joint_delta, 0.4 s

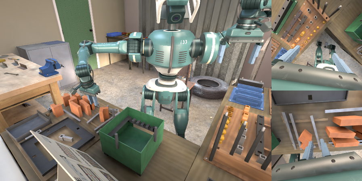R joints 111 92 -121 115 -89 87 -137, 312 -428 118, -13 5 -99, -34 -94 -1, 25. L joints -13 134 40 114 -43 89 -135, 339 241 395, 0 0 -100, 0 -100 0, 110. Torso joints 424. Base. Camera 972 -78 574, -87 -14 -48, -14 99 -2

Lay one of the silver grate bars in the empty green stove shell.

R495500498499495492499500 B500500500
